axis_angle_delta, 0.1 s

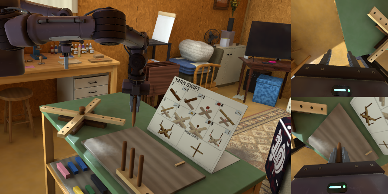R 520 -253 184, -1 -1 -100, 82 -57 0, 15. L 448 387 206, 0 0 -100, -30 -95 0, 52. Base. Camera -63 -1128 647, 55 76 -36, 83 -56 9

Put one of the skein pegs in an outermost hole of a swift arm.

right position: 1.0 5.0 -0.2; rotation: 0.67 -0.71 0.22 0.2; gripper: 0.0
left position: 0.0 0.0 0.0
base: 0.0 0.0 0.0
